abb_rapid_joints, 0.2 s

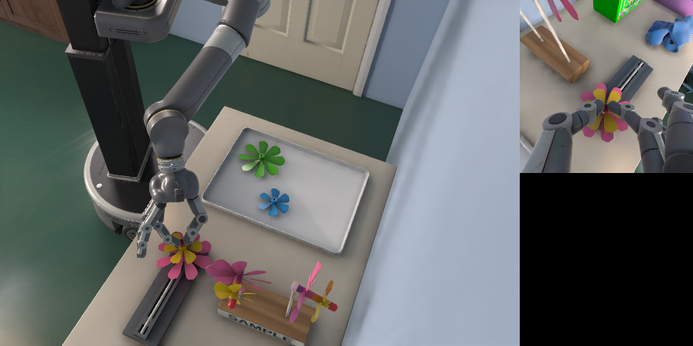R joints 19 80 -73 99 102 57 9, 338 -673 128, 19 -58 -80, -93 -37 5, 5, tips 0 -16 175, 30 95 176, 0 12 177, -30 94 176. Torso joints 787. Camera 546 -1182 1120, -4 59 -80, 99 13 5
MoveAbsJ [18.6,80.5,-73.0,99.4,102.0,56.5,9.1], vmax, fine, tool0;
g_MoveTo 4.9;
Set_thumb [0.0,-15.8,175.0];
Set_index [30.3,94.8,175.8];
Set_middle [0.0,12.4,177.0];
Set_ring [-30.3,94.4,176.0];
Set_torso [787.0];

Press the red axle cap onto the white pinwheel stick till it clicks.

MoveAbsJ [18.7,80.3,-73.0,99.3,101.3,56.6,9.4], vmax, fine, tool0;
g_MoveTo 7.6;
Set_thumb [0.0,-17.8,175.0];
Set_index [30.3,95.6,175.9];
Set_middle [0.0,14.4,177.0];
Set_ring [-30.3,94.5,175.9];
